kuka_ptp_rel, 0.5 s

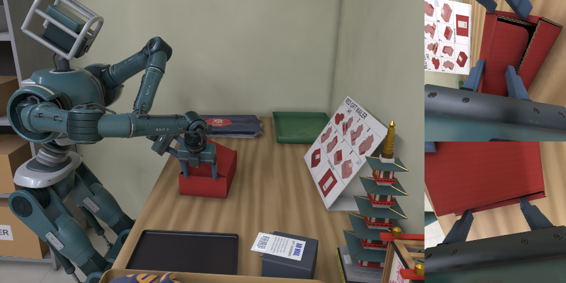R joints 99 36 -106 81 115 -67 -50, 539 -134 86, 1 35 -94, 100 -2 0, 85. L joints 121 -6 -127 112 50 -72 44, 479 -40 117, 85 -2 -53, -53 1 -85, 40. Torso joints 316. Base. Camera 785 -1233 617, -17 92 -35, 98 18 -1

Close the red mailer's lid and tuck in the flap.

R: PTP_REL {A1 0.08, A2 0.07, A3 0.01, A4 0.12, A5 0.00, A6 -0.02, A7 0.06}
R: GRIP(84.7)
L: PTP_REL {A1 0.85, A2 5.25, A3 4.30, A4 -3.80, A5 18.58, A6 9.85, A7 -16.82}
L: GRIP(55.4)
